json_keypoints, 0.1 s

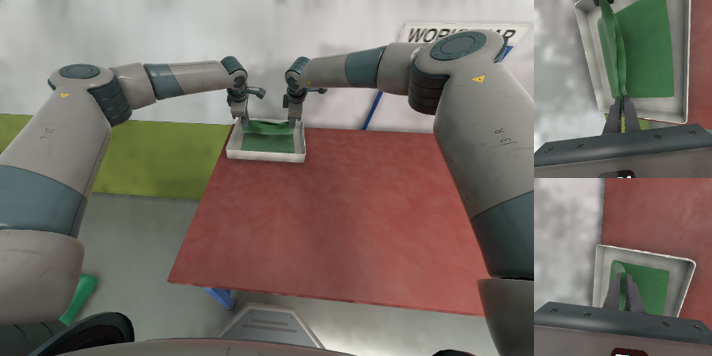R 845 -41 111, 45 0 -89, -89 1 -45, 12. L 841 159 110, 46 -1 -89, -89 1 -46, 7. Base. Head 5 47. Camera 137 7 521, 68 6 -73, 8 -100 0
{"right": {"points": [790.8, -41.1, 217.9, 859.4, -41.7, 118.1, 830.9, -41.3, 103.6]}, "left": {"points": [786.4, 159.6, 216.7, 829.0, 158.7, 103.7, 853.0, 158.5, 116.0]}, "base": [0.0, 0.0, 0.000], "head": [0.085, 0.819]}

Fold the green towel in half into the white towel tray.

{"right": {"points": [777.7, -41.5, 201.0, 841.8, -42.5, 98.6, 817.7, -42.1, 87.0]}, "left": {"points": [771.7, 159.8, 199.5, 813.3, 158.6, 86.3, 835.5, 158.4, 97.1]}, "base": [-0.1, 0.0, 0.000]}
